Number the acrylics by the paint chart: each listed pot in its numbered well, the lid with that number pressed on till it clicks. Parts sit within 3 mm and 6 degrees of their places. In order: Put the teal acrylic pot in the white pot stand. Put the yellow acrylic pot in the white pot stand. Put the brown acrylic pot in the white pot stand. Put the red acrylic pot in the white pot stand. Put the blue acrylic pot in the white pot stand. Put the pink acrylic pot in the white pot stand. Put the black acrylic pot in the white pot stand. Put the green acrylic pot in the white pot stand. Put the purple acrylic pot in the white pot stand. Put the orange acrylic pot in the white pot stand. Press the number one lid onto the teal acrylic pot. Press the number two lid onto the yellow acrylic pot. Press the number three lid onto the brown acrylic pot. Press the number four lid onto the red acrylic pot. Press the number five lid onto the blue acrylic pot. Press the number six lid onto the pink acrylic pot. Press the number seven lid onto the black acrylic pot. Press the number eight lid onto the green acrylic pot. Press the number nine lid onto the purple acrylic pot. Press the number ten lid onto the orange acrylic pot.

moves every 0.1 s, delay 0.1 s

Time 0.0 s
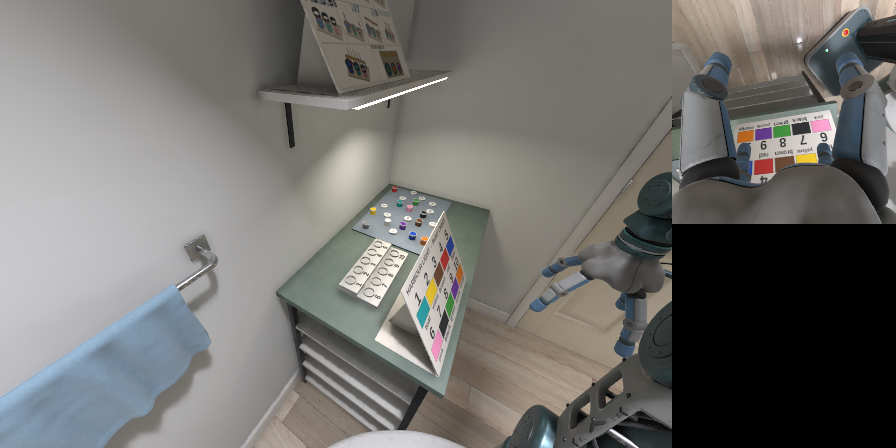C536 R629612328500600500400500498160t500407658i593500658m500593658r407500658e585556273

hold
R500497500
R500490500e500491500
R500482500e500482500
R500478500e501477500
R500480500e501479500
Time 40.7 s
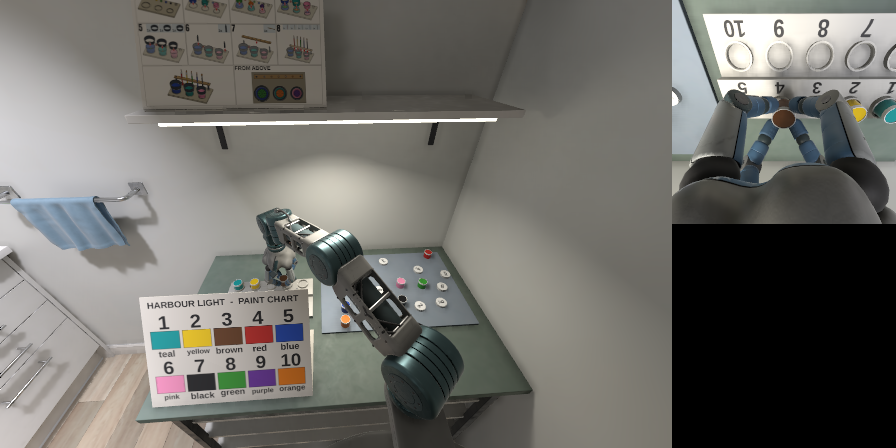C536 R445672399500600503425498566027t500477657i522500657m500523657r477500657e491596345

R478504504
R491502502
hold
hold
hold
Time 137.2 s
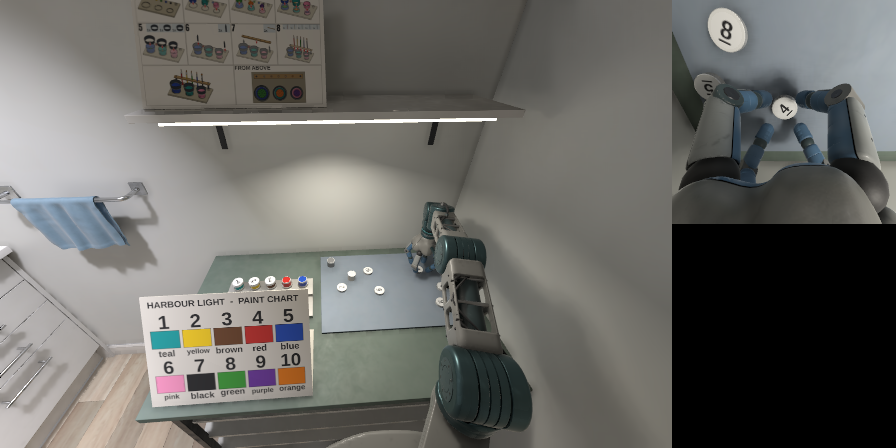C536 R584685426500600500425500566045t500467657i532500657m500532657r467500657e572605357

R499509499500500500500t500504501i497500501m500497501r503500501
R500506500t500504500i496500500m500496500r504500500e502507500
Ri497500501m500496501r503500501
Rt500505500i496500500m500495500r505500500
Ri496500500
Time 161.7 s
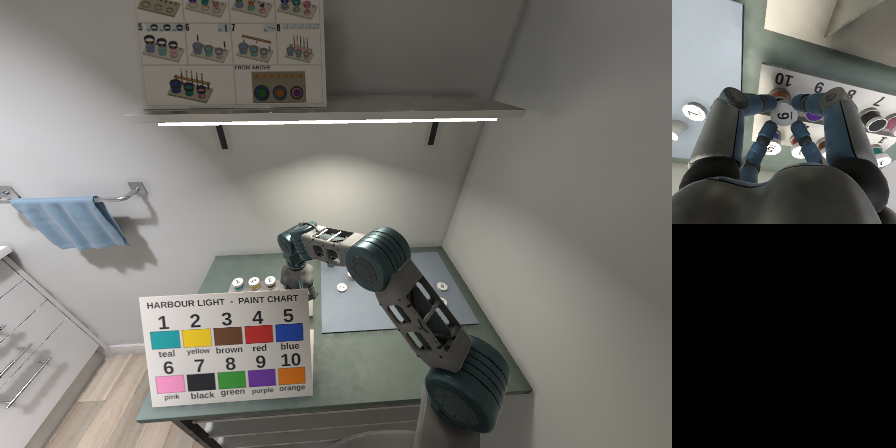C536 R462674382496600507411493545035t500473657i527500657m500527657r473500657e514583332

R464500496501496501500
R465500498501496501500
R464500498502497501500
R464499497502497501500
R464499497501497501500
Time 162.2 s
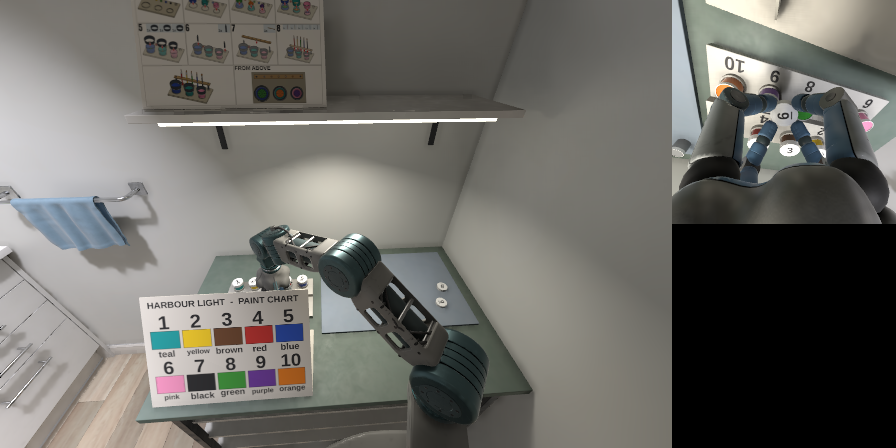C536 R443674380494599509408491539035t500473657i527500657m500527657r473500657e501588333

R464500498501497501500
R464500497501497501500
R464499497
R465500497501498500500
R465501498
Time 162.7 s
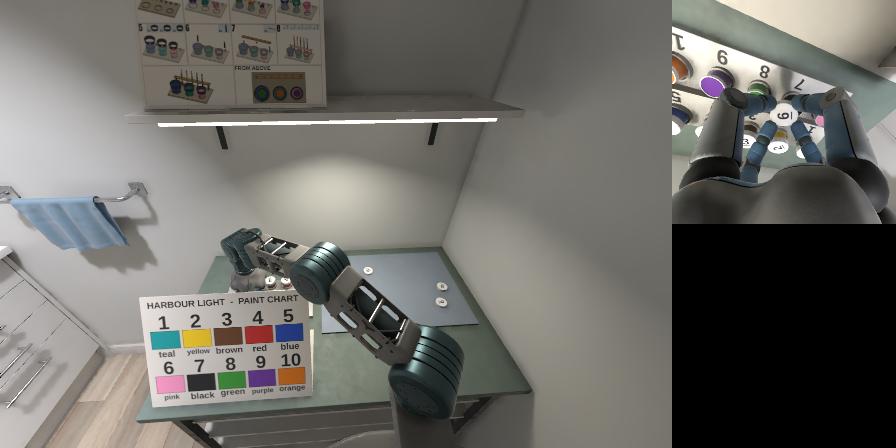C536 R424673379493599509407490535035t500473657i527500657m500527657r473500657e485594333

R468501498
R473501498501500501500
R480503499
R486504500
R493502500
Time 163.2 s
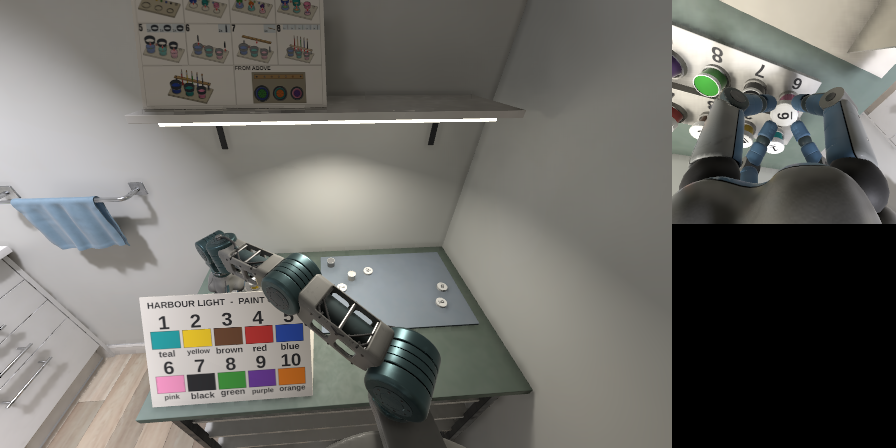C536 R409674378492599510406489534035t500473657i527500657m500527657r473500657e474601332

Re499505500
hold
hold
R500504500t500503499i493501497m500493497r507501497
R501508501t500506498i489501496m500489496r511501496
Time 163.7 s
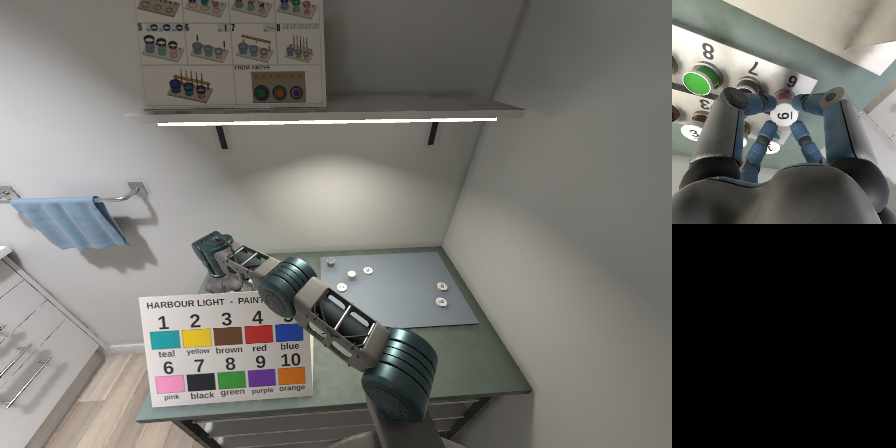C536 R408675378492599510406489534035t500473657i527500657m500527657r473500657e474602332

R500507503t500507498i487501495m500488495r513501495
R498504504i488501495r512501495
R498503502i488501495r512501495
R500505501i488501495r511501495
R501509499i488501495m500489495r511500495
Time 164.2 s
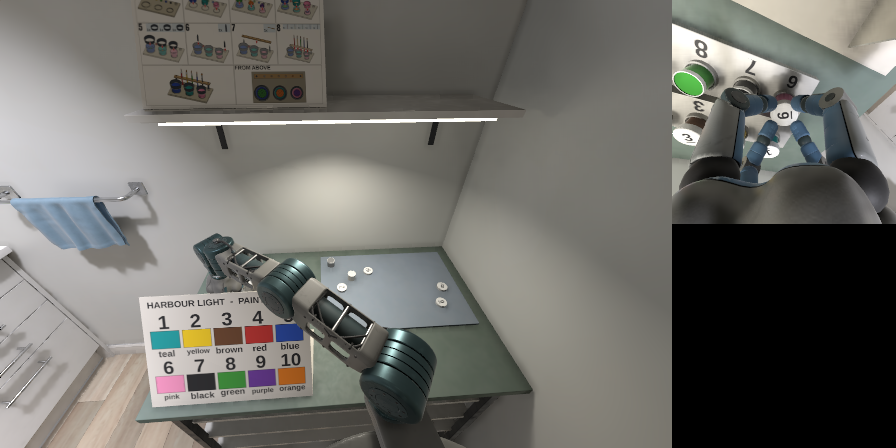C536 R408677379492599510406489534027t500476657i524500656m500522655r478500655e473603333

R502515499i491501496m500496499r505500498
R502519499t500505498i490501496
R502523500m500494498r507500498
R502524501
hold
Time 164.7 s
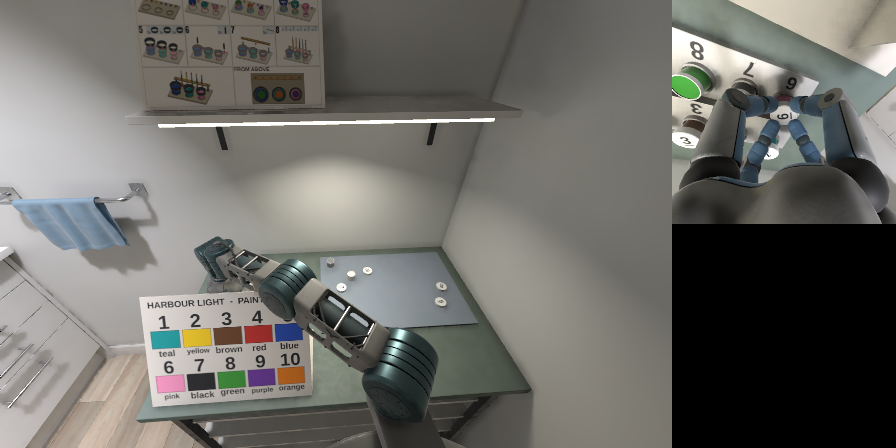C536 R407679379490599512407486533026t500476657i524500656m500521654r479500654e472604333

hold
R502512501
R502503501497500497500t500504498i493500497m500496499r505500499
R502500501t500501499i498500499m500498499r502500499
R502499500t500499500i501500500m500501499r499500499
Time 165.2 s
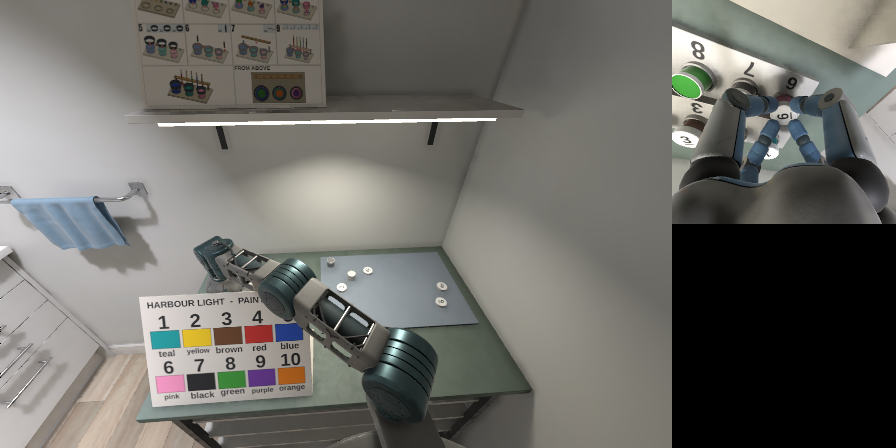C536 R408678378492599511406489533026t500476656i524500656m500521654r479500654e473603332

R502494499t500497500i503500500m500503500r497500499
R504487499t500495500i505500500m500505500r495500500
R514483500500501500500t500492501i508500501m500509502r492500502
R526483503500502500500t500493501i507500501m500509503r491500503
R539488506499506500500t500495501i505500501m500508503r492500503e534483504
